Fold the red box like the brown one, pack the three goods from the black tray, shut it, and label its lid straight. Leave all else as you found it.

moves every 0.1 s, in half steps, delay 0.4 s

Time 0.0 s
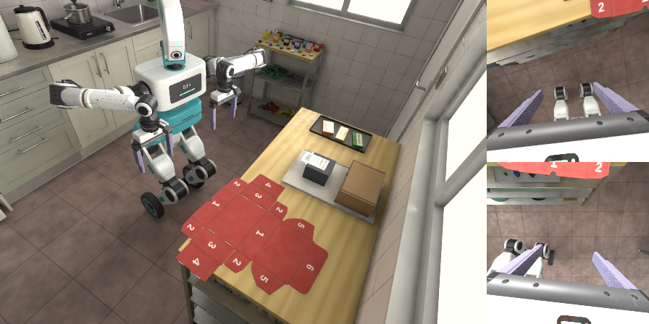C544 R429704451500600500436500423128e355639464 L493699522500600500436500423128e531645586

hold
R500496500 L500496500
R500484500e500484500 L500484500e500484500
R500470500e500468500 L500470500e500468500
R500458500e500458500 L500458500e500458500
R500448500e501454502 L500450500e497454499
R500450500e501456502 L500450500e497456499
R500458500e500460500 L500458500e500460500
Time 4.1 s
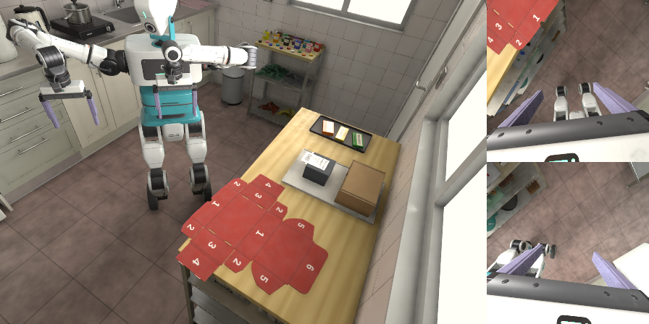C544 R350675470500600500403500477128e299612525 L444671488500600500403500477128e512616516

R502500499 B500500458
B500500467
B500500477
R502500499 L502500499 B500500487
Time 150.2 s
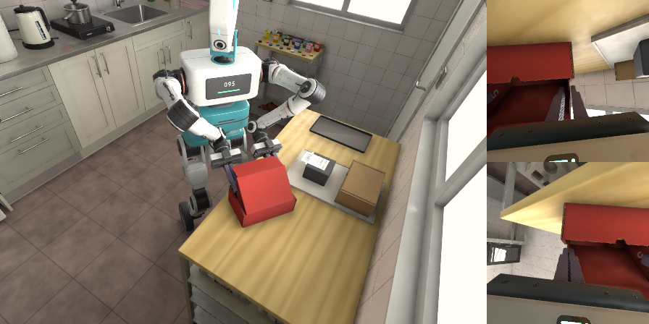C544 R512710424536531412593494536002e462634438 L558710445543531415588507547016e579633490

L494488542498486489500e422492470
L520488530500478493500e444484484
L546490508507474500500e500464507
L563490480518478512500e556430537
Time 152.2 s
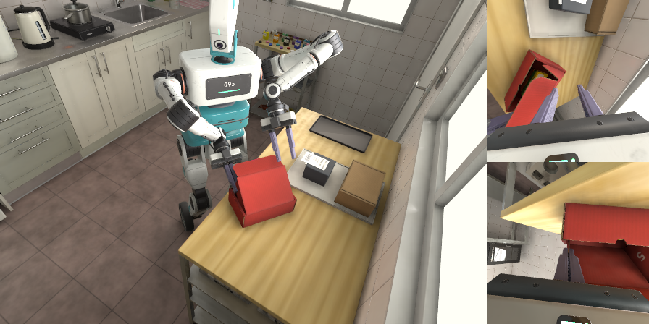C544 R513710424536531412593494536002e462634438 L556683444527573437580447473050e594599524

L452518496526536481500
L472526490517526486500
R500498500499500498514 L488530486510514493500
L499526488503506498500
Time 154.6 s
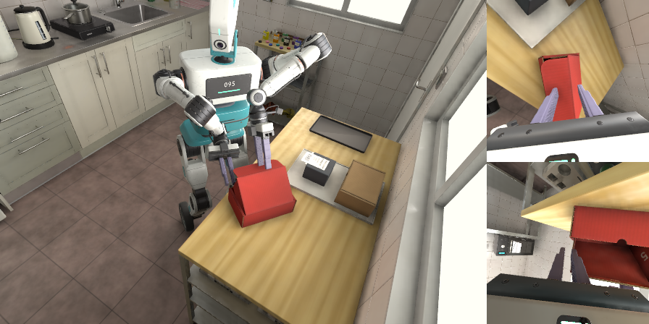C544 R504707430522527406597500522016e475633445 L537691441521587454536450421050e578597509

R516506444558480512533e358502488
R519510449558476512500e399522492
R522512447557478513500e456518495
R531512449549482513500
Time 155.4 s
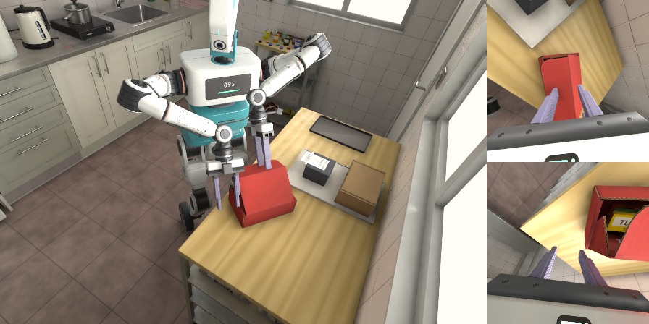C544 R505707400515585450595501530059e426619437 L537691441521587455536450421050e578597509

R561522498523496509500
R577528519516498506500
R583534531509500503500 L500502500
R576534536504500502500 L500506500
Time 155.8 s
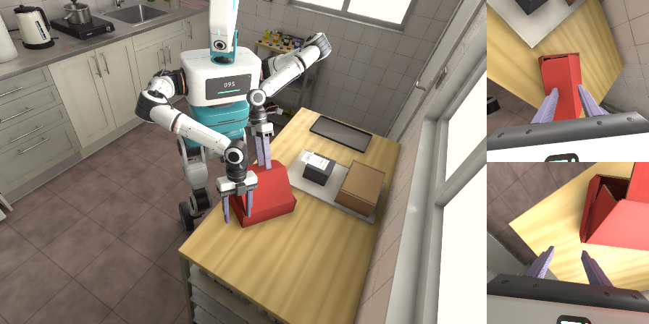C544 R514710392508598479592500538070e441627434 L537691441521587455536450421050e578597509

R559528535501500502500 L502516499
R539522530 L502526496500502500500
R519514521500500500500 L506532491
R504506514 L507534486
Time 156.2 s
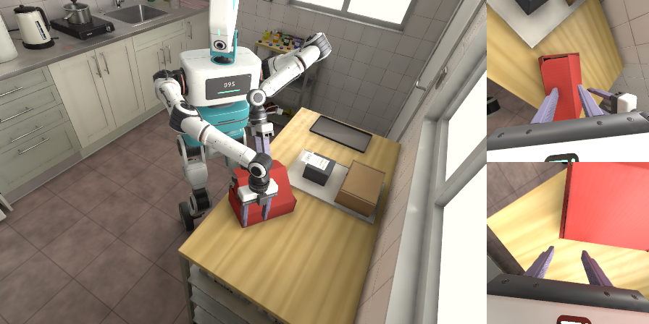C544 R530717396503600494592499540070e465638439 L537691441521587455536450421050e578597509

R498502508 L507534481
L508534480e492516481
L508534483
L507534488
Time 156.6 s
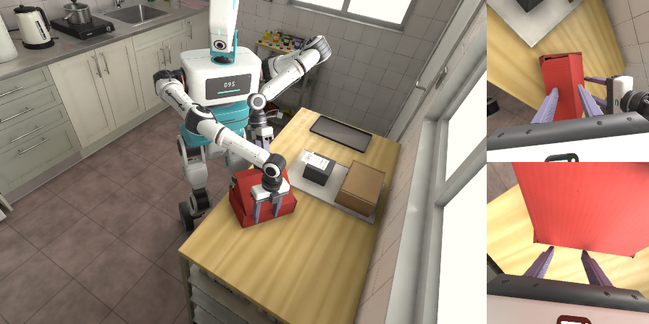C544 R540721403502600495592500540070e474643444 L538696440520587454535450421050e578600507

L502532496503500501500
L499530506509500503500
R495498496 L495526511516500506500
R488492486 L494522513523500509500
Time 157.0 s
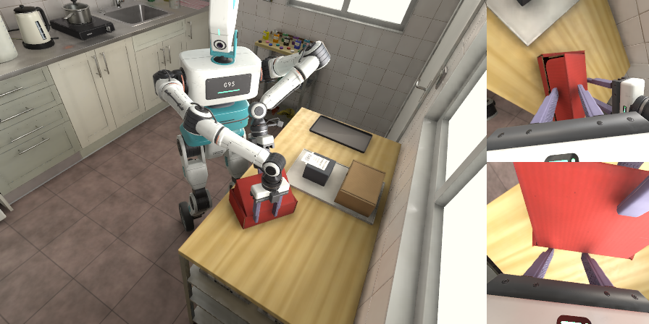C544 R540722403502600495592500540070e473642443 L539704437520587455535451420051e577604503

R478482474498500501460 L494522513530500513500
R464472464496500498460 L496522512534500516500
R451466463491500497460 L497520509534500516500
R440458468484500494500 L498520504533498514500
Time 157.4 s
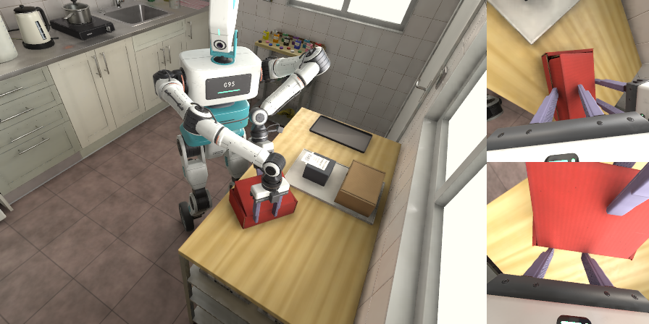C544 R539722403502600495592500540070e473642443 L538710438517591461536457417052e578608500

R436456475483500492500 L497516502529500512500
R436456480483500492460 L498512504520500508500
R450466485486500493470e426460494 L498502501511500505500
R468480492492500496500e457474500 L500482500
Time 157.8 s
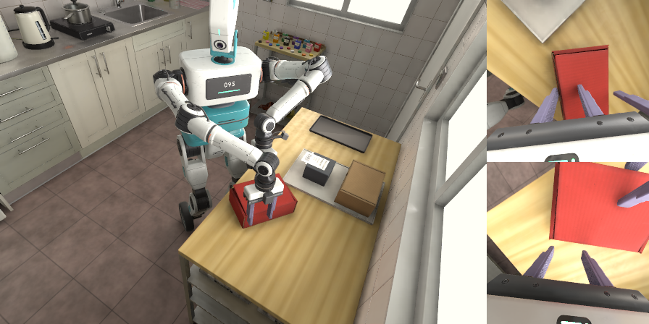C544 R532716396504600491592500540070e465637439 L538714441507598484539483410050e582616498

R485492496497500499500 L500464500
L500452500
L500458500
R501500502 L500476500
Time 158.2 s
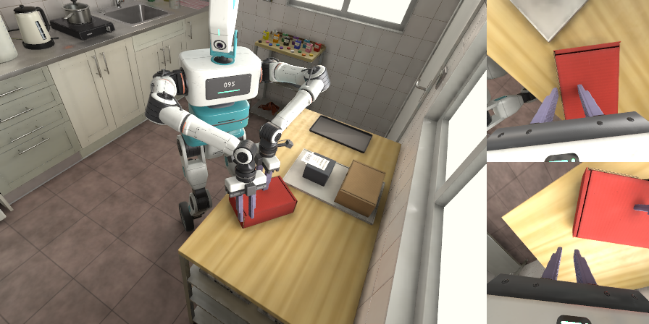C544 R519707391510597478592500540030e444626435 L537716441501600500540500408050e582622495

L502490499
R500500500 L502496499
hold
hold
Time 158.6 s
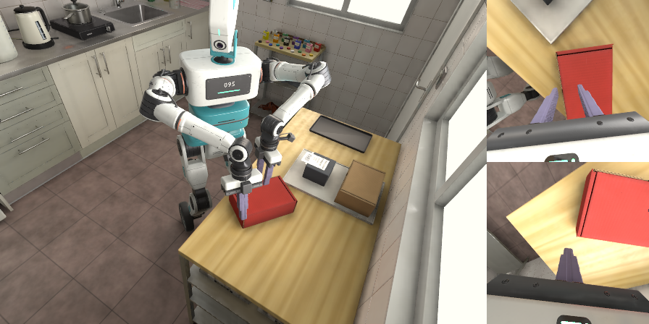C544 R517706391510597476592500540000e442625435 L537708441500600500540500408050e582618497

hold
B496500500
B485500500
B470500500
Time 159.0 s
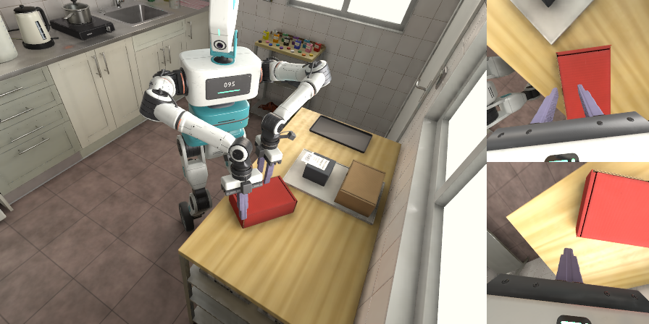C544 R517706391510597477592500540000e442625435 L537706441501600500540500408050e582618497

B461500500
B463500500
B475500501
hold
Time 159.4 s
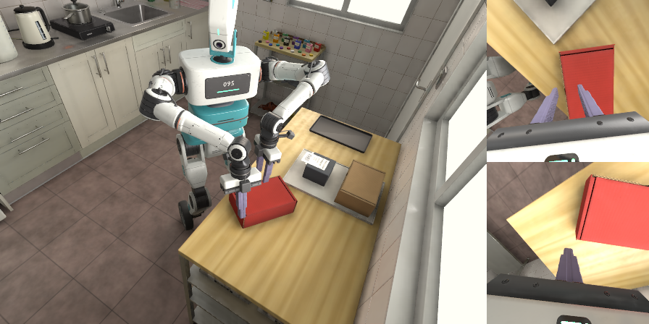C544 R515706394510597477592500540000e441625437 L536707445500600501540501408050e581618500

hold
hold
hold
hold
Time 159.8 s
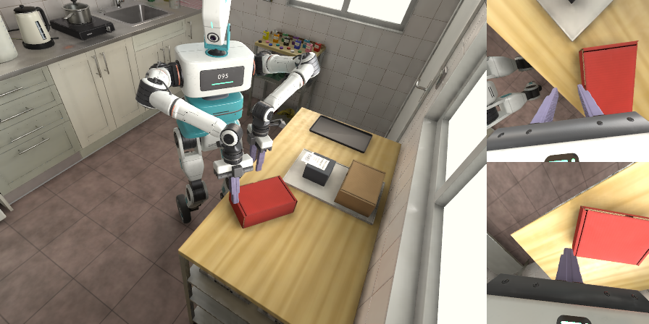C544 R510705408511597476592500540000e435625451 L530706458501600500540500408050e575618513

hold
hold
R506498501499494498500 L520496508494492494485
R512496504495486496500 L543492522485484488500
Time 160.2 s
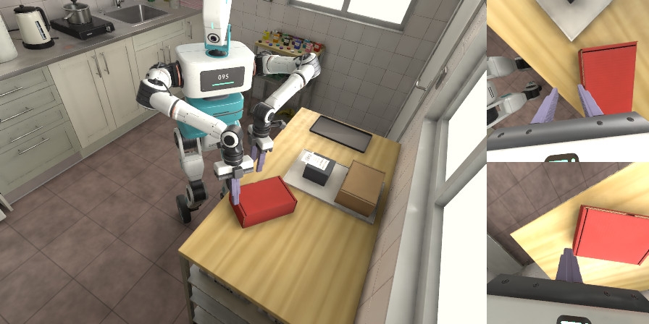C544 R510705407510597477592500540000e435625451 L531706457501600500540500409050e575618513

R518496505490478492500 L572486536477474479500
R524494508486472490500 L595484545470466472500
R526494507486468490500 L607480549465462468500
R529494507486466490500 L609480553465460468500e522456562
R529494507488466489500 L607482554465460468500e534492547
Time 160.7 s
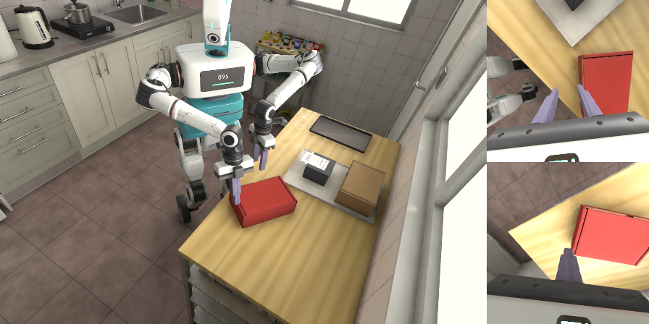C544 R511705407513596476589499545000e434625451 L535706459505600495546493411038e578615517

R529494507488468489500 L606486552465460468500e545526532
R522496505489474491500 L592500552469468468500e545546513
R518498505491480494500 L572514551475478469500e537558495
R508500502495488496500 L553530551478488471500e528568481
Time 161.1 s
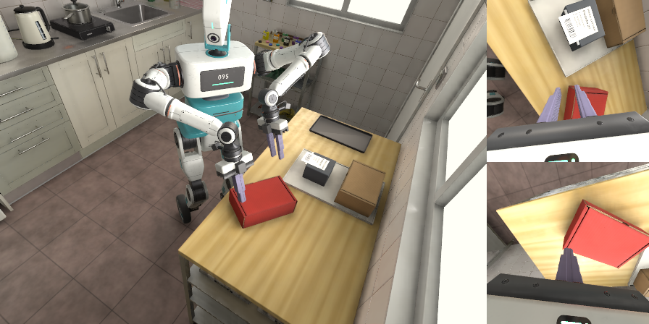C544 R517704409527592470576499565000e429625450 L558701470531592475563460433035e585603532

R503500501 L538540550482496473500e512566468
L526536543487500477500e497552463
L518526531491500482500
L509516518
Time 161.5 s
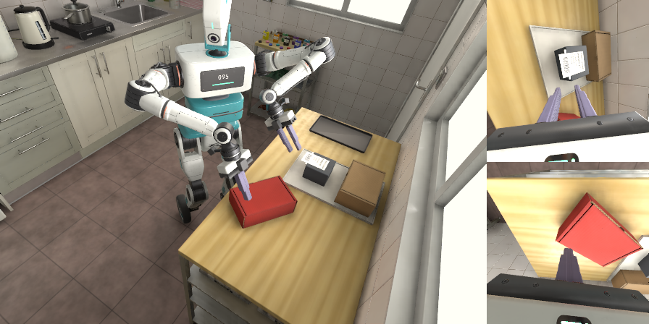C544 R522703410539587470561500579000e426626450 L577701482557574465563433461035e594612536

hold
L501500502
L500500500499500498500
hold
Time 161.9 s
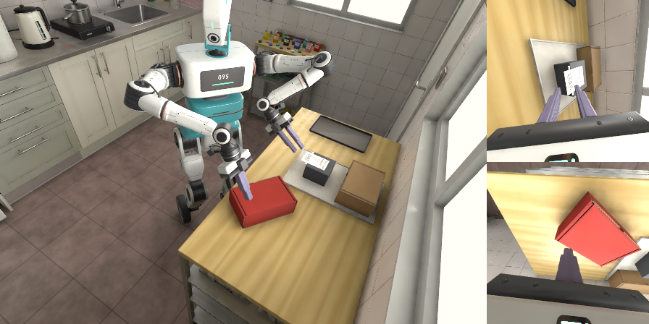C544 R523703410540586470560500580000e425627450 L584709491569559458550419470035e596623530

hold
L505508497
L512516492
L521524488
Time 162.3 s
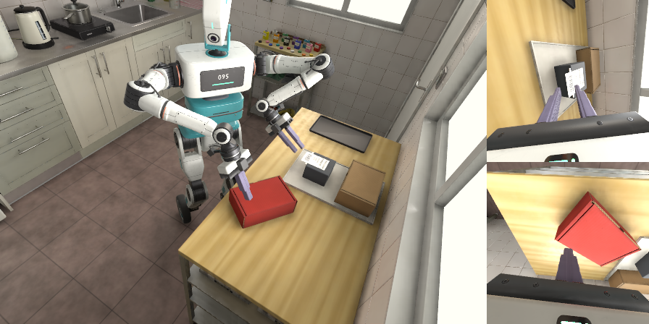C544 R523703410540587470560500580000e425627450 L584709492570557458549418471035e595624529

L526528485
L528522481
L530512480e521508524
L528500481e528514535
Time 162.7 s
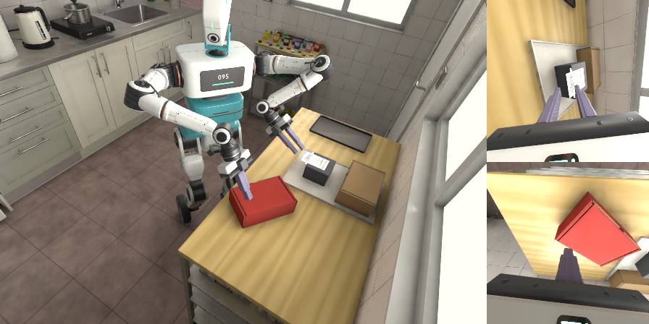C544 R523703410540587470560500580000e425627450 L585711491570557457549418471035e596625529

L523494487501500502465e527514537
L513486491e515502526
L507482496
L502484499
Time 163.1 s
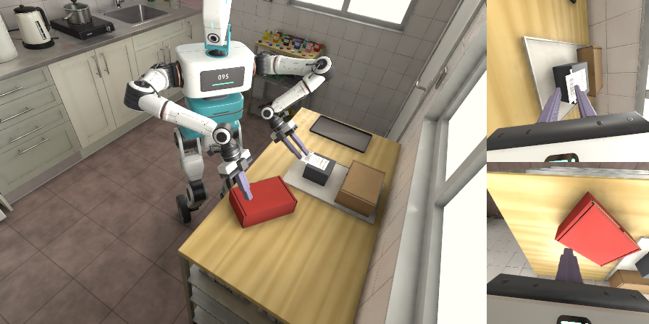C544 R523703410540587470560500580000e425627450 L592716487570557458549418471035e599628532

L500492500
L498496501
hold
L500498500
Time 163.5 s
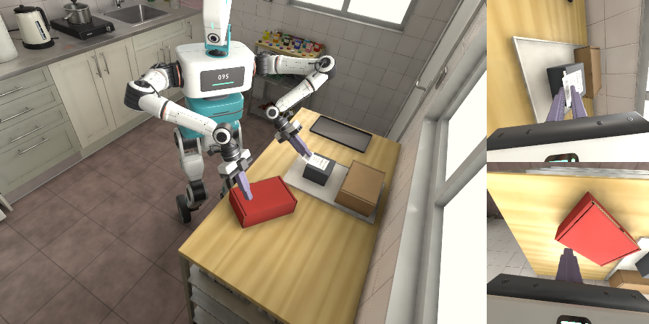C544 R523703410540587470560500580000e425627450 L595713485570558458550418470004e602628538

L500496500
L500492500
L498486501
L497472502
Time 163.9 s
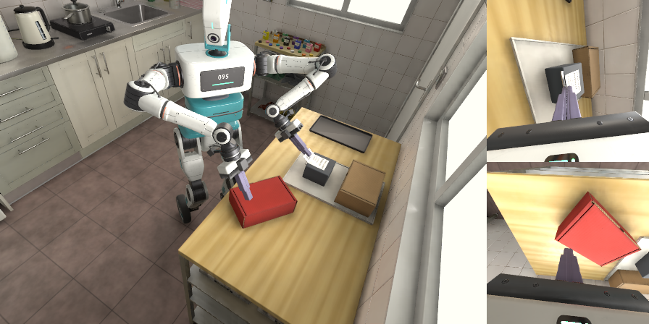C544 R523703410540587470560500580000e425627450 L595712485570558458550418470000e603628539

L497458502
L495444503
L493434504
L493442504
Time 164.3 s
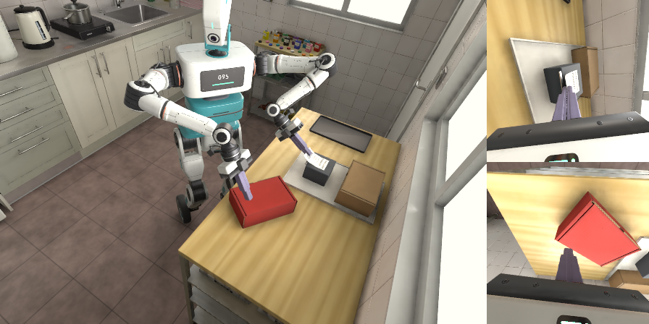C544 R523703410540587470560500580000e425627450 L595710485570558458550418470000e603627540

L495458503
L498478501e494482506
hold
hold
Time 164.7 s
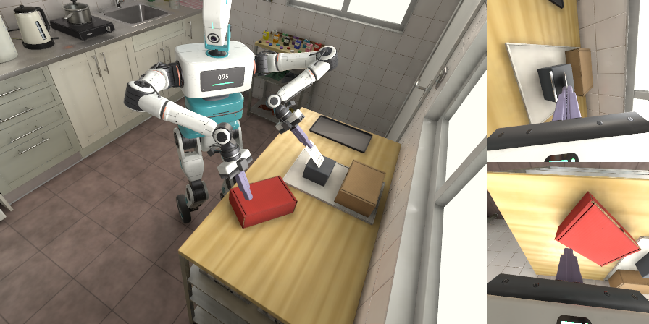C544 R523703410540587470560500580000e425627450 L594698486570558458550418470000e603620545

hold
hold
L487500484499504498500
L471502467499510498500
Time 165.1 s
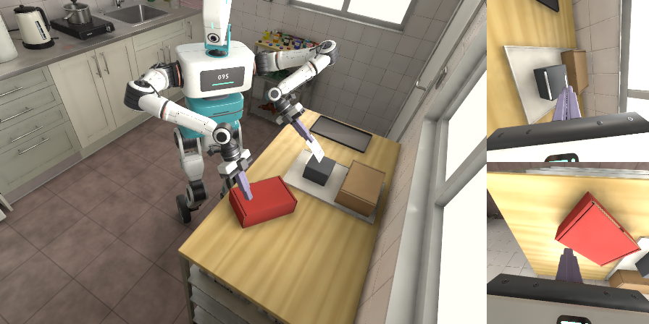C544 R523703410540587470560500580000e425627450 L593692486570558458550418470000e603616548

L453504447500516500500
L439504430501520502500
L431504421500522500500e463494440
L428506420500524500500e460496443
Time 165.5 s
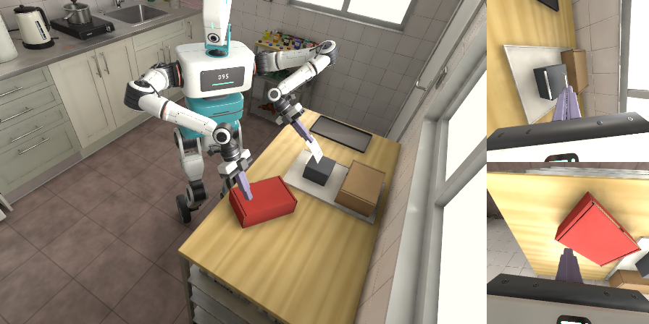C544 R523703410540587470560500580000e425627450 L592692485570557457549418470000e602616546

L428506420500526500500e462502450
L430504419498526501500e464504457
L430504419498524501500
L427504419500524500500
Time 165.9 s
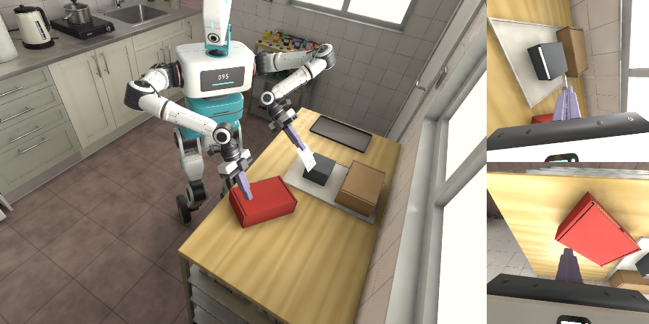C544 R523703410540587470560500580000e425627450 L580693471563557448544418463000e595616534

L428504420500526500500
L428506423498526501500
L424510433498524501500e464510467
L420514445500524500500e459510467
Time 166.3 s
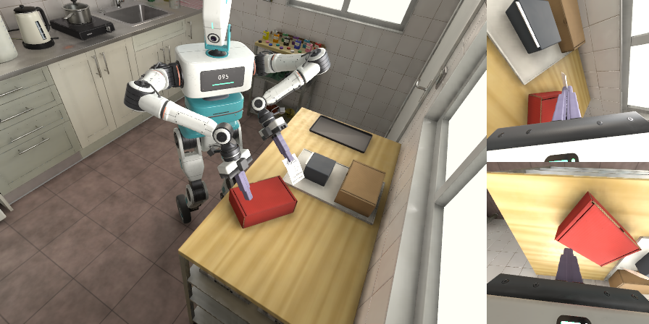C544 R523703410540587470560500580000e425627450 L564695453553557437537418456000e586617523

L432522466500520500500e467518472
R504502502 L452530486499512503500e478520478
R515506504 L473534503498506501500
R527512508 L487536513
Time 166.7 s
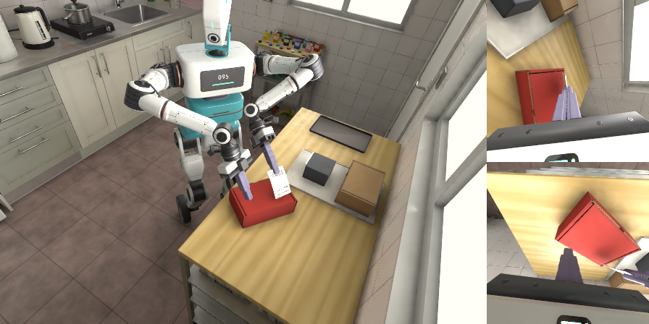C544 R523703410540587470560500580000e425627450 L548696436540557429528418450000e578620514

R545518513 L494536516
R557522517 L495534518
R561526520 L496530515
R560526518 L495526511
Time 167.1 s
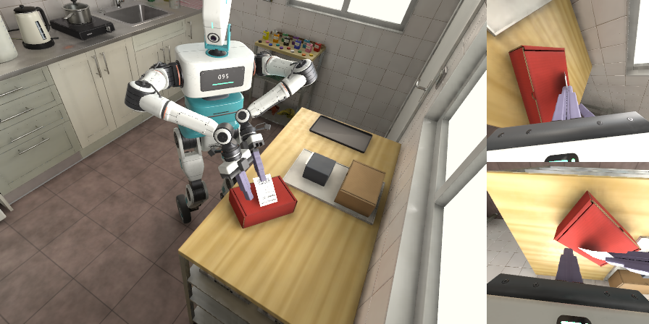C544 R524703410540587470560500580000e426627450 L536702432533557425523418448000e572624509

R549528516 L497520507
R535530510 L501514504
R519528507 L499506503
R507522503 L500500500500500500514
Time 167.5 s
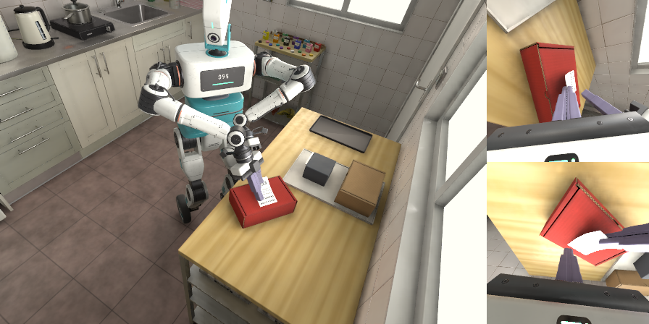C544 R536708414540587470560500580000e438630450 L535710435533557425523418448000e571629507

R503516501
R500514500 L498500501
hold
hold
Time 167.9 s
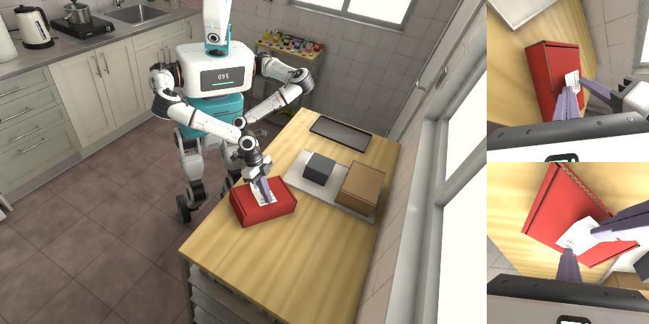C544 R544715417540587470560500580000e446634451 L534713436533557425523418448000e570631506

hold
hold
hold
hold
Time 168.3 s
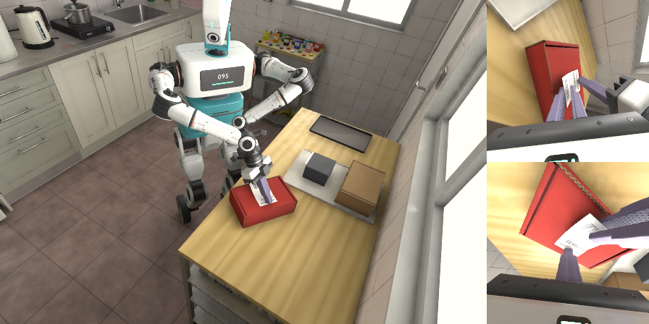C544 R544715417540586469560500580000e446634451 L534713437533557424523418448014e570631506

hold
L504502495
hold
hold
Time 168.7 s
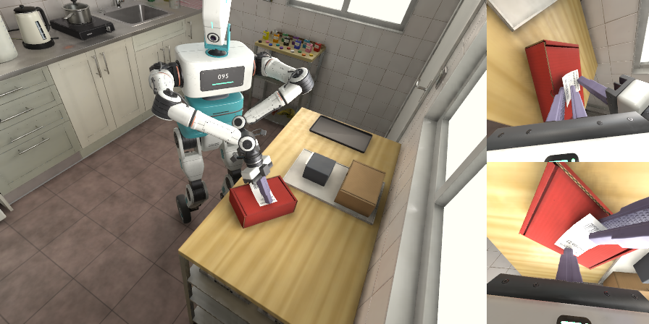C544 R544715417540586469560500580000e446634451 L534713436533557424523418448014e570631506

hold
L497496507
L496488515
L492478524503500501500
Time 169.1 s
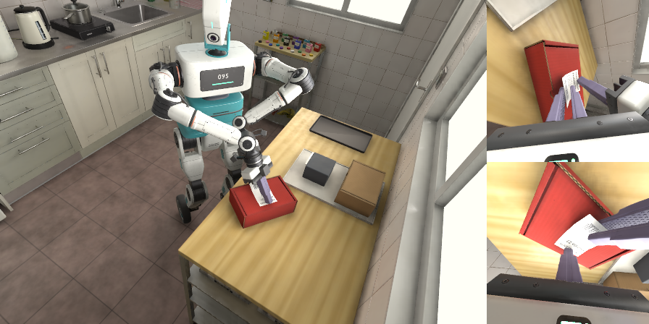C544 R544715417540586469560500580000e446634451 L534713436533557424523418448014e571631506

R500514500 L495474532504500502500
R500512500 L516476535511500505500
R498508501 L540478536519500507500
R499496506 L565480536525500510500e569454567
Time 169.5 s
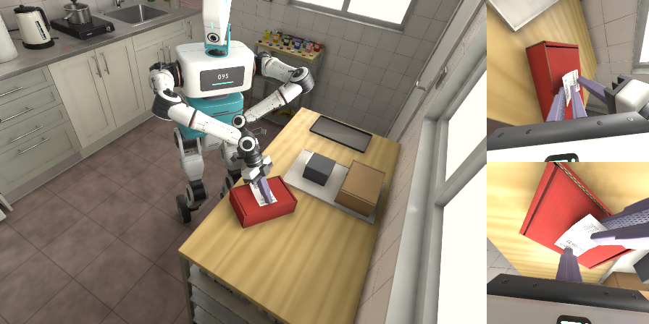C544 R544715417540586469560500580000e446634451 L534711438533557424523418448014e571630506

R496484512e495480503 L582484537530500513500e578456585
R488480525 L587484538533500514500
R483486535 L587482538533500514540
R484504534 L583484534533500514540
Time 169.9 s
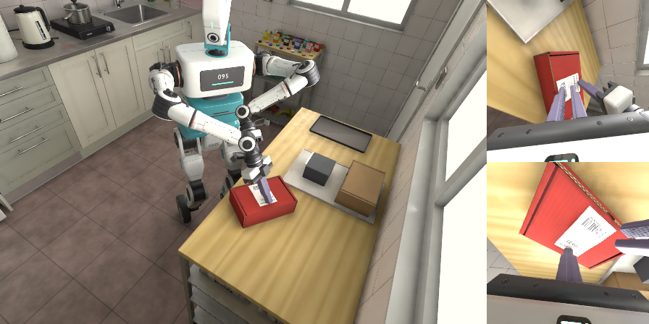C544 R544715417540586469560500580000e446634451 L537706446530564429525423441014e578623512

R489514524 L573486531529500512540
R494522513 L550490522520500508536
R499522506 L528494513512500504500
R498508501 L513500506
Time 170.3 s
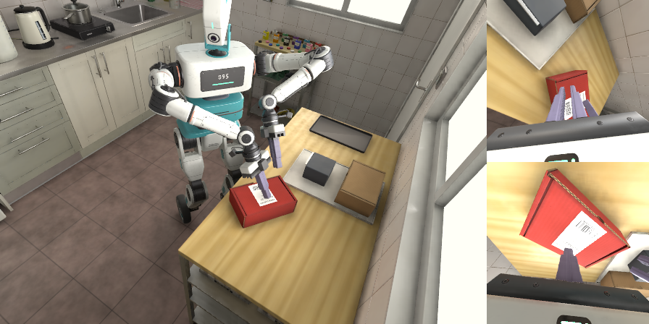C544 R541712423540586470560500580000e443629451 L558701455521584449533445423015e597616537

R498496504
R493484512
R491476523 L498500501
R488486532
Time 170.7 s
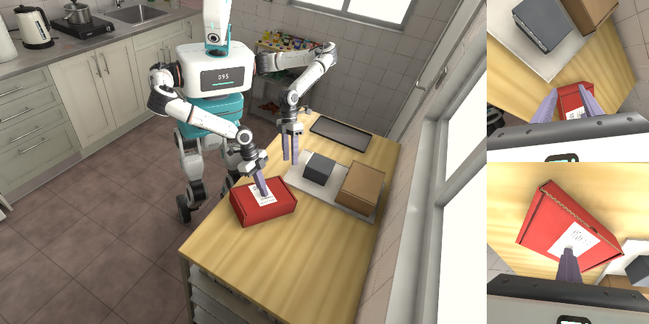C544 R540715426540586470560500580000e443630451 L567699459516590461536457417054e600616543

R485500536
R489514527
R493522514
R497520507e503502501
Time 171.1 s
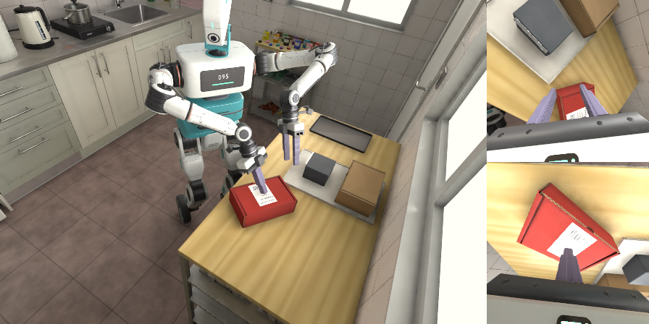C544 R539713428540586470560500580000e441628451 L568699459517591461536458417060e601616543

R499510503
R498488501
R493468500501500502540
R472454494500500500540
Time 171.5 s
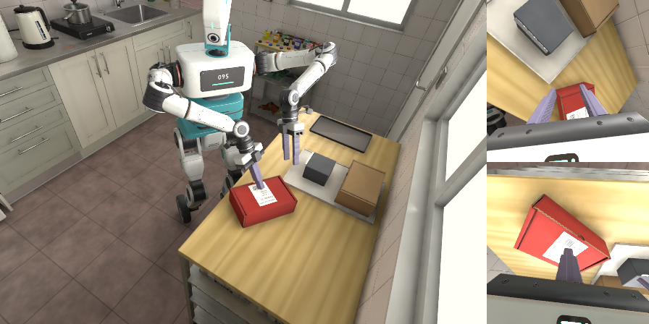C544 R537715434540586470560500580000e440627451 L568699459517591461536458417060e600616543

R448452494500500500540
R422456491500500500540
R407460490500500500540e403472509
R401464488501500502535
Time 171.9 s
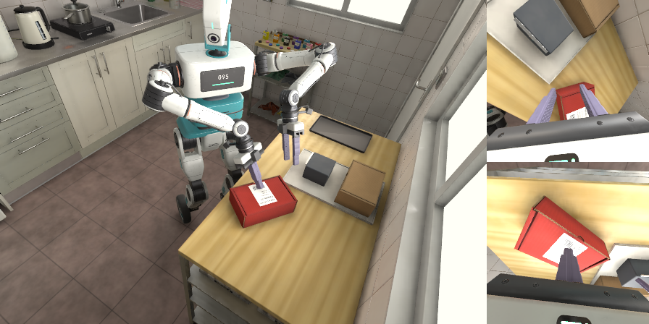C544 R536713434540587470560500580000e439625451 L568699459517591461536458417060e600616543

R401464488
R411468489
R425474492
R453484495
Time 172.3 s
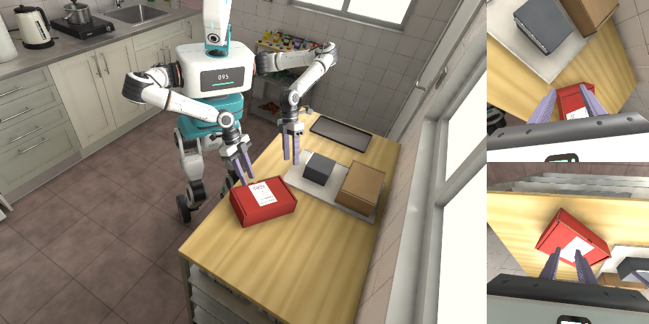C544 R520702432540586469560500580044e422619452 L568699459517591461536458417060e600616543

R479492497500500500500
R493498497
hold
hold
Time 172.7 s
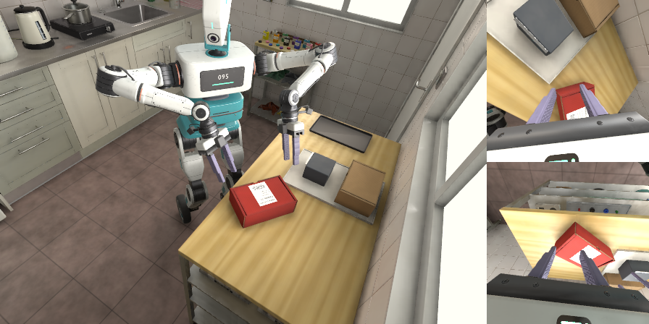C544 R501695430540586470560500580060e401619457 L568699459517591461536458417060e600616543

hold
hold
hold
hold
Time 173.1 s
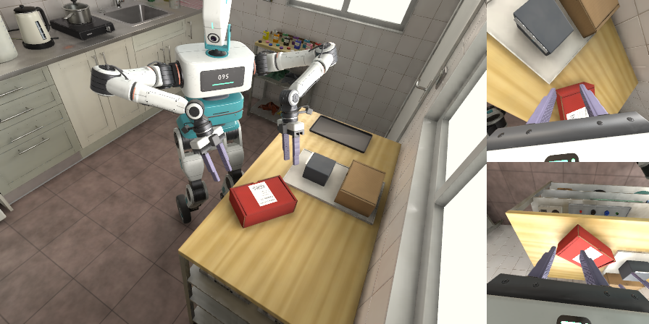C544 R498694429540586470560500580060e397619458 L568699459517591461536458417060e600616543

L498500501
hold
hold
hold
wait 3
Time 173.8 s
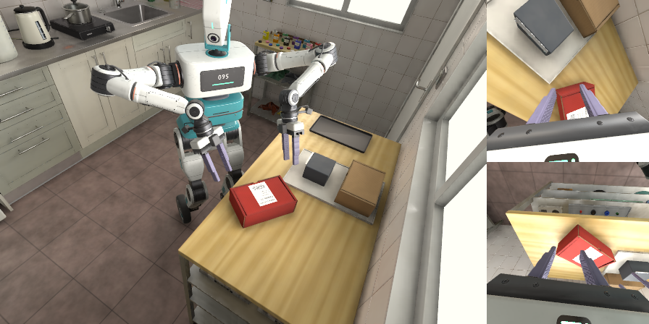C544 R498694429540586470560500580060e398619458 L568699459517591461536458417060e600616543

hold
hold
hold
hold
